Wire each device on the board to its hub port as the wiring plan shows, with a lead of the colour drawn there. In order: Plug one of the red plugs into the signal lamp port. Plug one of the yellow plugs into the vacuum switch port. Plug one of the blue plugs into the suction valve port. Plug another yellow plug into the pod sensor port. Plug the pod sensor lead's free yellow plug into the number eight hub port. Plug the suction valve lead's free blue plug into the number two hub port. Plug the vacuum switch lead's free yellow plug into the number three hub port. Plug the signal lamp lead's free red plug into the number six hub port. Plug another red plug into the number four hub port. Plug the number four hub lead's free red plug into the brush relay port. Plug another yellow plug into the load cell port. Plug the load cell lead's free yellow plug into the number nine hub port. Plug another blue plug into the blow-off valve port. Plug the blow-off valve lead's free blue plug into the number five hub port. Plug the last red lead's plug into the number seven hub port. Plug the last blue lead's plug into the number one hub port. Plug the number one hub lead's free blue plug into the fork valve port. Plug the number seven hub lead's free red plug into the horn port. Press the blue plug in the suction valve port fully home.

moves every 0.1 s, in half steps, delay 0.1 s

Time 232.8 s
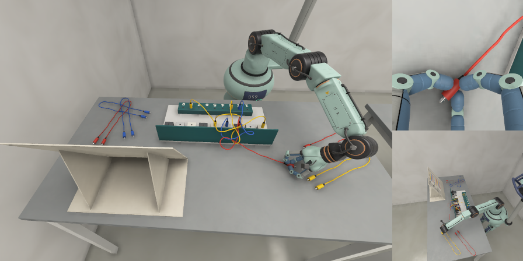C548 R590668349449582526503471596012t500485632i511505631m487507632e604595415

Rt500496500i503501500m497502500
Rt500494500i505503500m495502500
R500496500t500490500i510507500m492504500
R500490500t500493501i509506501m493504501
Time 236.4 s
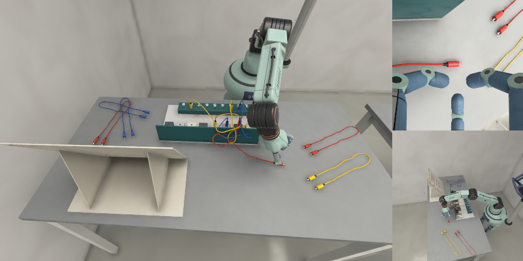C548 R573647350549587509567470432027t500479632i518511632m482511632e566567423

R488514507513562487500
R488518507513556487500
R492522506511548488500
R498530508508534492500
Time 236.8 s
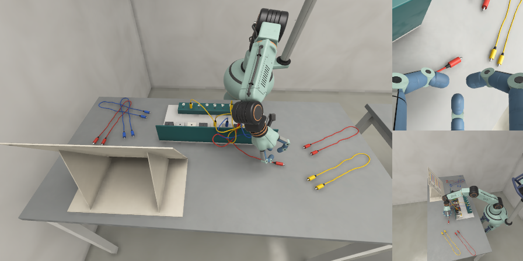C548 R571651351558582494528474408027t500479632i518511632m482511632e562562427

R503532507505518495500
R503522505502508499500
hold
hold
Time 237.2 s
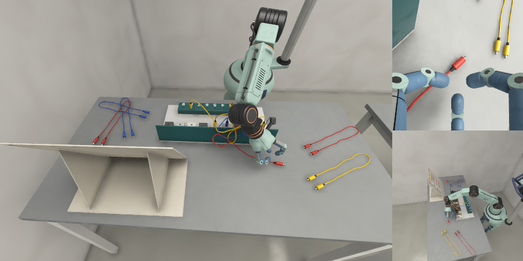C548 R571656352559580489515476404027t500479632i518511632m482511632e561561428

R500500500
R502502499
R517514496
R534524494
R545530492500498500500
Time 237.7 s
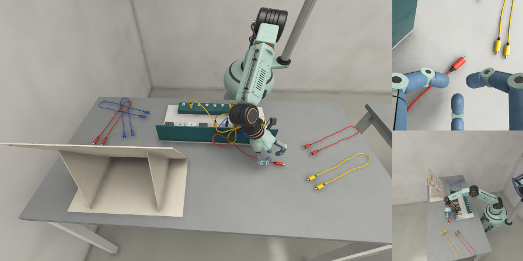C548 R573657352559580489515476404027t500479632i518511632m482511632e562562428

R541530491
R530532493
R520536494
R511532496
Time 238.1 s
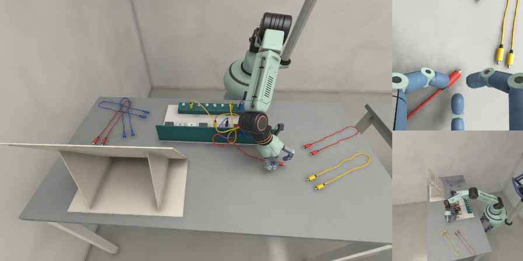C548 R581664350559580490516476404027t500479632i518511632m482511632e565565425

R504522499
R500516500
R501516502
hold
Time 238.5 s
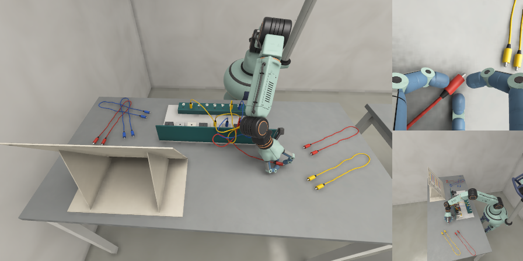C548 R582668350559580489516476404026t500479632i518511632m484511631e565567423

R504512501m496498502
Rm495498503
hold
Rt500505500i496498500m499496503
Rm500496502
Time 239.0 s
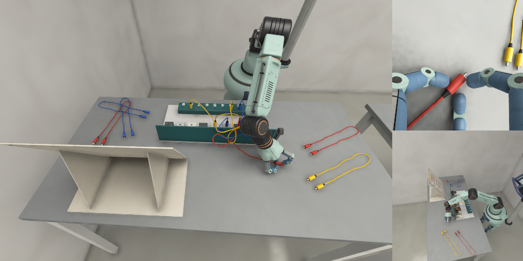C548 R582669350558581489516475404025t500479632i518511632m485512631e566567424

Rt500505500i496498500m501496501
Rt500504500i496497500m501496501
Rt500504500i496497500m501496501
Rt500504500i501500500m500495501
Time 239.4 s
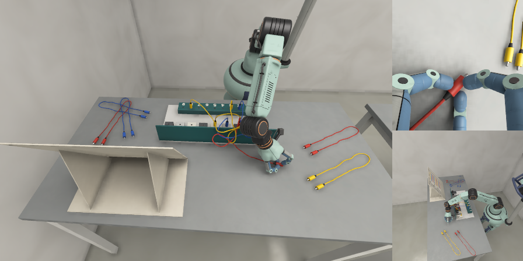C548 R582669350558581489516475404015t500485632i514508632m489510631e566567424

Rt500500499i498499499m499497500
Rt500501498i495497497m501495498
Rt500502498
Ri495497498m502494498
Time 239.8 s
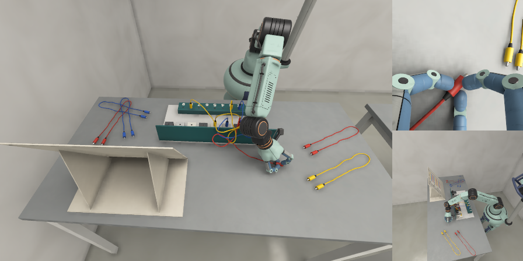C548 R582669350558580489516475404013t500486632i513507631m490510631e565567423

R503504503i497498499
R503496503i497499500
R502482500t500503498i498499500
R500468500t500504498m504494496
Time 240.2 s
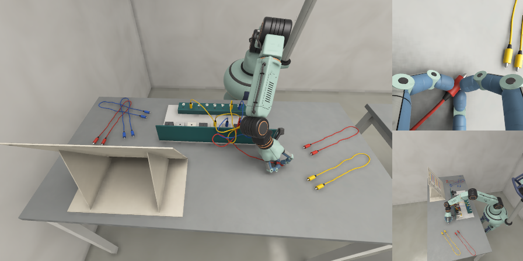C548 R583668350559580490516476404011t500486632i510506631m489510632e566567424

R500456500i500500501
R500454500i499500500
R500470500t500505497m505494495
R500488500
